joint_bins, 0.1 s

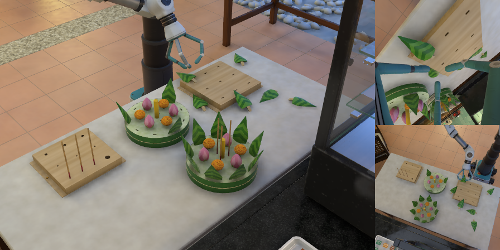R joints 80 63 -124 128 16 -55 80, 532 -224 82, 56 7 -82, 78 27 56, 40, tips 0 -26 167, 23 13 167, -23 13 167. Torso joints 457. Base. Camera 1703 -1269 1056, -59 51 -62, 66 75 -1

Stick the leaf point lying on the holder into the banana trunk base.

113 131 129 122 93 131 120 58 128 128 128 128 128 128 128 128 128 128 128 128 128
